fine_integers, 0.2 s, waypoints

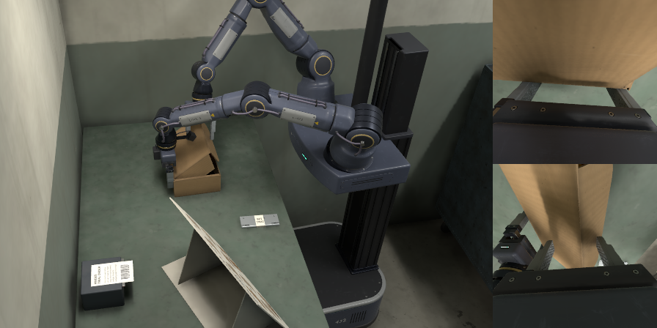R 510 -99 152, 13 34 -93, -99 5 -13, 72. L 636 -47 49, 1 0 -100, 4 100 0, 110. Base. Camera 841 1441 1307, -24 -74 -63, -96 28 4
51013,-9891,15159,-19497,20004,2146,7213,63648,-4725,4899,608,31334,73,10968,0,0,0

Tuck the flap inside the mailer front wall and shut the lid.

51501,-9962,13957,-19363,19953,1838,7166,63468,-4730,4766,707,31365,133,10973,-4,0,-1
